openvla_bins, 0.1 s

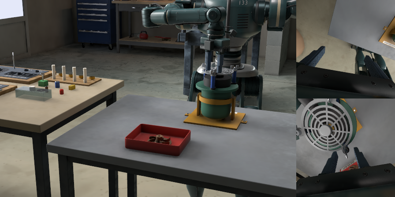R 256 -118 1634, -1 96 29, 66 22 -71, 46. L 684 -208 1677, 0 96 29, -97 -7 23, 110. Base. Camera 599, 0 -96 -29

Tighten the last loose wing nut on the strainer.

128 128 128 128 128 128 13 128 128 128 128 128 128 255 128 128 128
